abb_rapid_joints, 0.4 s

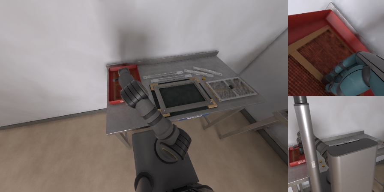R joints -42 50 -33 78 23 24 11, 621 189 17, -1 2 -100, 100 -2 -1, 5, tips 12 29 104, 19 46 105, 4 47 104. Torso joints 523. Base. Head -12 54. Camera 11 145 630, 57 -12 -81, -20 -98 0
MoveAbsJ [-42.3,50.4,-32.9,77.5,23.0,24.2,10.6], vmax, fine, tool0;
g_MoveTo 5.3;
Set_thumb [11.8,28.6,103.9];
Set_index [19.4,46.2,105.1];
Set_middle [4.4,46.7,104.0];
Set_torso [522.6];
Set_base [0.0,0.0,0.0];
Set_head [-11.6,54.4];

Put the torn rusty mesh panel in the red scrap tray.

MoveAbsJ [-42.6,49.4,-33.4,77.5,22.6,25.3,10.7], vmax, fine, tool0;
g_MoveTo 8.1;
Set_thumb [12.0,27.3,104.1];
Set_index [19.3,48.3,105.0];
Set_middle [4.3,47.7,104.1];
Set_base [0.0,0.1,0.0];
Set_head [-11.7,54.4];
